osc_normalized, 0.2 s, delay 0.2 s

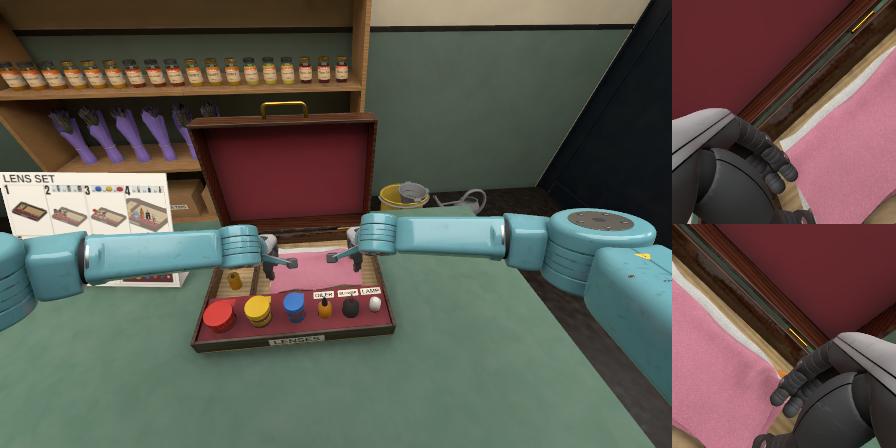R 554 -93 79, 0 0 -100, 100 2 0, 28, tips 15 25 125, 21 68 125, 4 68 125. L 547 117 79, 1 0 -100, -100 -1 -1, 28, tips 15 -26 124, 21 -69 126, 4 -68 125. Base. Head -5 42. Camera 131 -7 594, 74 -6 -67, -9 -100 0

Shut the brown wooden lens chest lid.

[0.000, 0.001, 0.032, 0.000, 0.000, 0.000, 0.42, 0.000, 0.000, 0.000, 0.000, 0.000, 0.000, 0.000, 0.000, 0.000, 0.004, 0.000, 0.030, 0.000, 0.000, 0.000, 0.42, 0.000, 0.000, 0.000, 0.000, 0.000, 0.000, 0.000, 0.000, 0.000, 0.000, 0.000, 0.000, 0.000, 0.000]
